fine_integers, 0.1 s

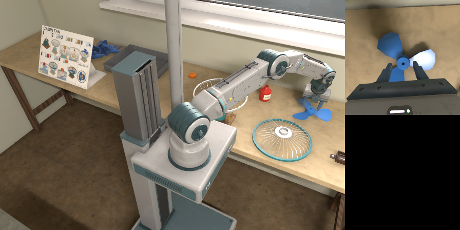R 402 639 816, -2 19 -98, 100 7 -1, 58. Base. Camera 401 -623 1753, -41 63 -66, 86 51 -5
40192,63909,81628,-20362,-21891,-1872,5761,0,0,0

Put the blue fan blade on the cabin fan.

40219,64031,81200,-20362,-21888,-1879,5761,-3,1,4
